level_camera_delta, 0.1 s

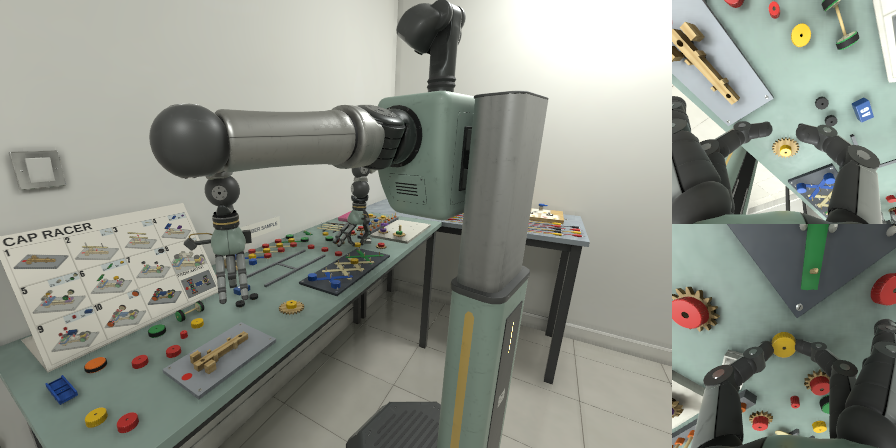R 89 438 1272, -4 100 -1, -92 -4 -40, 22, tips 0 -21 144, 23 98 133, 0 19 145, -23 98 133. L -261 348 710, 1 100 0, -33 0 94, 24, tips 0 22 129, 23 -102 129, 0 -20 131, -23 -102 129. Base. Camera 460, 0 27 96, 100 1 0

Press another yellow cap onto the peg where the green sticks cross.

R501480498500493500485t500533482i500494505m500452466r500494505 L500500500500500500501i500501501m500500500r500500500 B500500500
